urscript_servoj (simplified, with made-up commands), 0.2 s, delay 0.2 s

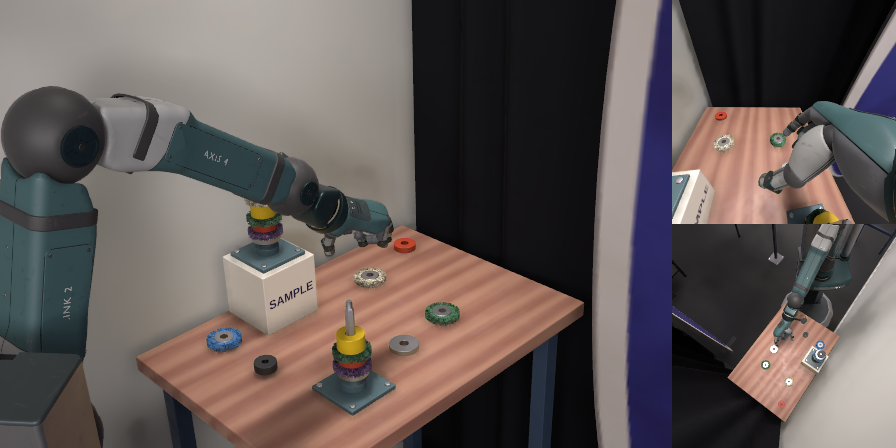R joints 35 7 118 8 46, 534 -287 183, 49 19 -85, 35 -94 0, 46, tips 15 5 124, 15 89 125, 6 43 74. Torso joints 531. Base. Camera -677 -455 847, 88 14 -46, 13 -99 -6
servoj([0.6071, 0.1256, 2.0563, 0.1408, 0.7995])
rq_move(132)
set_thumb([0.015, 0.005, 0.124])
set_index([0.015, 0.089, 0.125])
set_middle([0.006, 0.043, 0.074])
set_torso([0.531])
set_base([0.000, 0.000, 0.0000])

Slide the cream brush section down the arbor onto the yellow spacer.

servoj([0.5118, 0.3963, 1.8242, 0.0542, 0.8706])
set_middle([0.006, 0.044, 0.074])
set_base([0.000, 0.000, 0.0001])
